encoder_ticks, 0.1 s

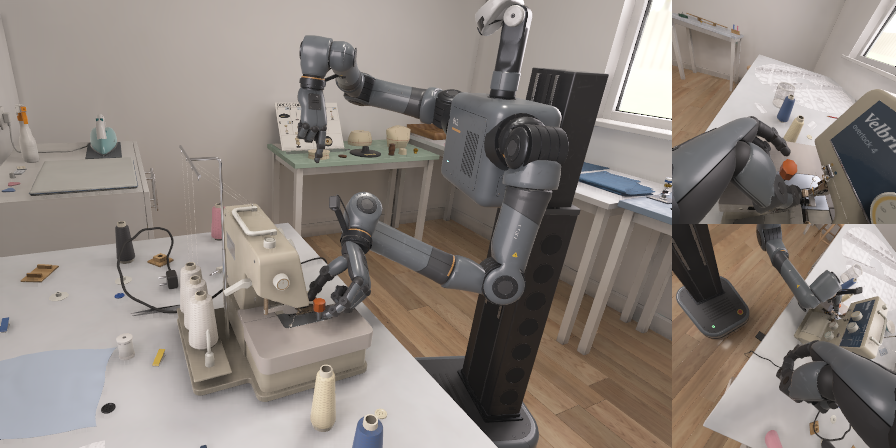R joints 83 52 -53 108 97 -101 -30, 521 -89 1073, 22 -52 -83, -16 82 -55, 0, tips 35 77 95, 30 110 121, 6 40 65, -13 38 60. L joints 2 11 -13 110 -44 -100 145, 517 370 864, 72 31 -62, 51 -85 16, 27, tips 17 -16 124, 26 -76 125, 6 -44 75, -13 -40 67. Torso joints 594. Base. Camera 605 1051 1312, -14 -91 -38, -99 12 6
2997,2643,1444,3280,3156,899,1704,0,35,77,95,30,110,121,6,40,65,-13,38,60,2074,2168,1899,3304,1553,911,3701,27,17,-16,124,26,-76,125,6,-44,75,-13,-40,67,594,0,0,2048

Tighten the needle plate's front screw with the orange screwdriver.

2996,2643,1444,3281,3155,900,1704,0,35,77,94,29,110,121,6,40,65,-13,38,60,2121,2144,1897,3235,1509,852,3783,27,17,-16,124,26,-76,125,6,-44,74,-13,-40,66,594,0,0,2048
